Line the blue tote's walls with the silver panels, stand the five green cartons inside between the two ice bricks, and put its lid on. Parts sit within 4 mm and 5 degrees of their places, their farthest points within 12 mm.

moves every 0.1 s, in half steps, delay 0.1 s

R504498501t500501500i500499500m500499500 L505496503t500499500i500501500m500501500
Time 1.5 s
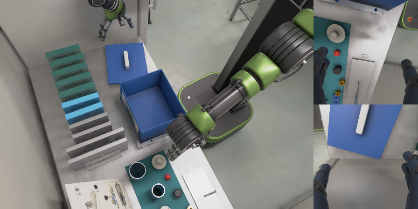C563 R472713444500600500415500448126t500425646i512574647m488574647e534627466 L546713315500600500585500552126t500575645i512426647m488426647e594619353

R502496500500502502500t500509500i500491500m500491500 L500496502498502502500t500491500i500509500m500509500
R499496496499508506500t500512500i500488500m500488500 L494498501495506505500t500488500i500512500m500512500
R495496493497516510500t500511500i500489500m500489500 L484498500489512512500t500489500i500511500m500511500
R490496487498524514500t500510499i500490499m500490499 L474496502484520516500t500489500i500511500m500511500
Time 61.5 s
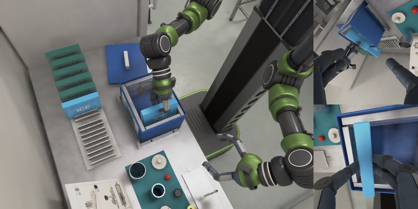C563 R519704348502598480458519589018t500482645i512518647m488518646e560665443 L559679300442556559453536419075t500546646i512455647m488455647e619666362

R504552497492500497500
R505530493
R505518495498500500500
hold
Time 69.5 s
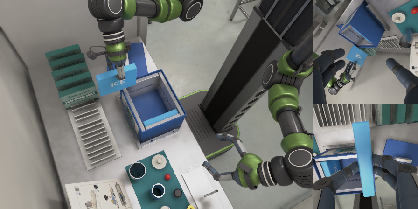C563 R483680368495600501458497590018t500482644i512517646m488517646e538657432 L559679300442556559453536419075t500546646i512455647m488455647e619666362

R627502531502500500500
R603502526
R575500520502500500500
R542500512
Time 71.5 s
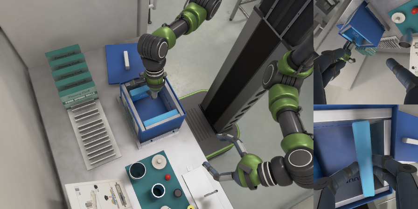C563 R508711371484595525460470587018t500482644i512517646m488517646e559665442 L559679300442556559453536419075t500546646i512455647m488455647e619666362

R499518508
R501508506
R501504504t500512495i500488495m500489496
Rt500504499i500496499m500496499
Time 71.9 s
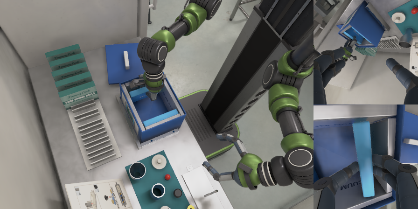C563 R507714372484595526460470586018t500482644i512517646m488517646e560665443 L559679300442556559453536419075t500546646i512455647m488455647e619666362

R502500502t500499500i500501500m500501500
Rt500498500i500502500m500502500
Rt500498500i500502500m500502500
hold
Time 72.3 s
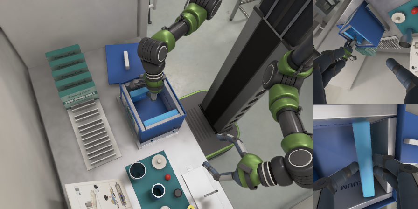C563 R507715372484595526460470586023t500480644i512519647m488519646e560665443 L559679300442556559453536419075t500546646i512455647m488455647e619666362

hold
R501494504504500501500
R501490504509500505500
R499482506515500506500
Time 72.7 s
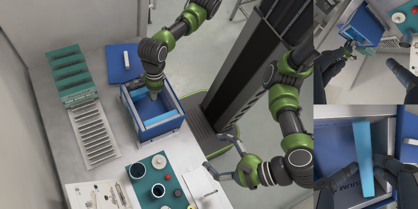C563 R507714373484595527460469586024t500479644i512520647m488520646e560665443 L559679300442556559453536419075t500546646i512455647m488455647e619666362

R499480508517500508500i500502500m500501500
R498478512517500510500
R496482515517500508500t500499501
R493486521513500506500m500501500
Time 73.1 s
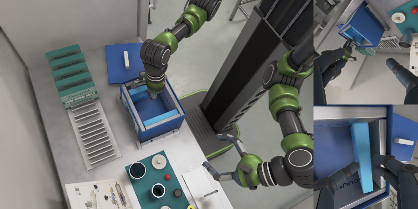C563 R507711374479591536462459583025t500479645i512521647m488521646e559664440 L559679300442556559453536419075t500546646i512455647m488455647e619666362

R491492525t500498501
R493496521504500501500m500501500
hold
hold
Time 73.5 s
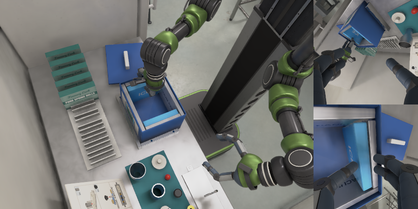C563 R505710377477589540462454580027t500477646i512522647m488522646e559664440 L559679300442556559453536419075t500546646i512455647m488455647e619666362

hold
hold
R500488502
R497472505
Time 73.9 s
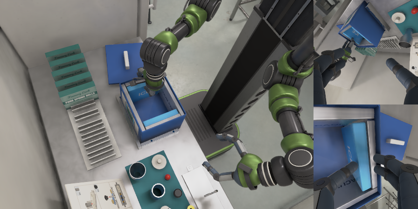C563 R505710377478589541462454580028t500477646i512522647m488522646e559664440 L559679300442556559453536419075t500546646i512455647m488455647e619666362

R485452510498500500500
R470440516494500501500t500497500i500503500m500503500
R445448528492500499500
R421466539490498497500t500498500
